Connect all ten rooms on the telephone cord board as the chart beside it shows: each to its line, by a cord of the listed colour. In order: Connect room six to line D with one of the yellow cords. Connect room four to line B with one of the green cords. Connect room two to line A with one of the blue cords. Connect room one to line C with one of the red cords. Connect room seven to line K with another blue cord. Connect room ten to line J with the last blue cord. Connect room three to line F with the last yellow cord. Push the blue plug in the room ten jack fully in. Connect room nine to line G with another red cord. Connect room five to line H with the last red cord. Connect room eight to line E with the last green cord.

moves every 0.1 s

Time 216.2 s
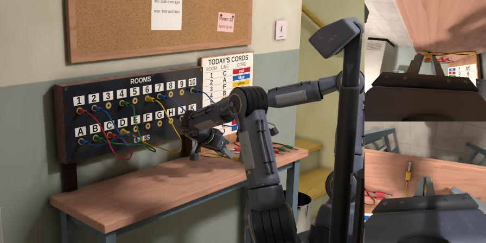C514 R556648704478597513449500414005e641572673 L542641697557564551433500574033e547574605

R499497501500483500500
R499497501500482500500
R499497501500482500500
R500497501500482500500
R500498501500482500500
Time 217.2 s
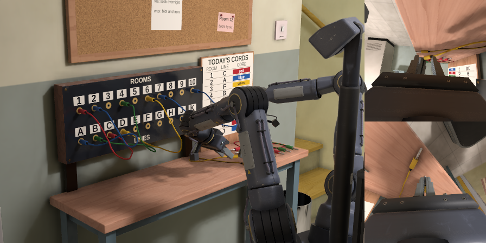C514 R555646706474596495516499401005e640574677 L542641697557564551433500574033e547574605

R500497501501483500500
R500497501501483500500
R500498501500482500500
R500498501500482500500
R500497502500482500500
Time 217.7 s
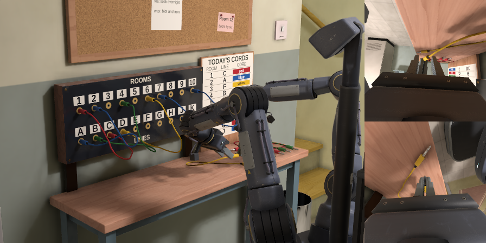C514 R555645708477597488548500412005e638575681 L542641697557564551433500574033e547574605

R501498501500483500500
R501498501500486500500
R500498500500490500500
R500499500500495500500
hold
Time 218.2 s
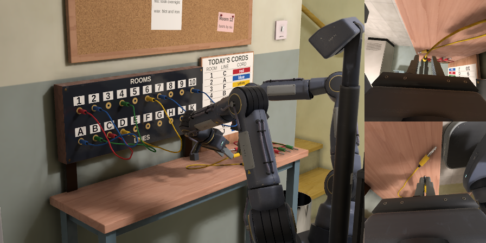C514 R555644709481597482567500425005e636577684 L542641697557564551433500574033e547574605

hold
hold
L508503506
L515506513
L518507516
